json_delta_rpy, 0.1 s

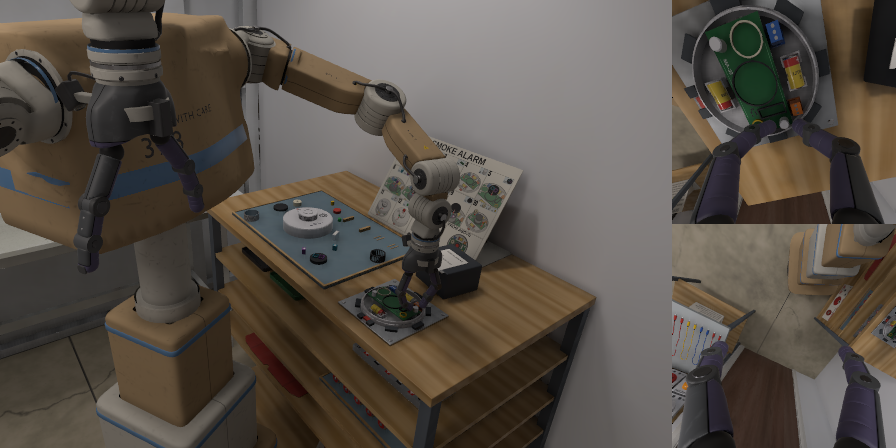R 291 -289 464, 0 0 -100, 0 100 0, 126, tips 0 -74 146, 0 74 147. L 438 307 44, 0 0 -100, 67 75 0, 18, tips 0 18 146, 0 -17 146. Base. Camera 657 -624 707, -37 81 -45, 90 44 5

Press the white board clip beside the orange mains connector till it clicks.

{"left": {"position": {"x": 0.3, "y": -0.2, "z": 1.1}}}
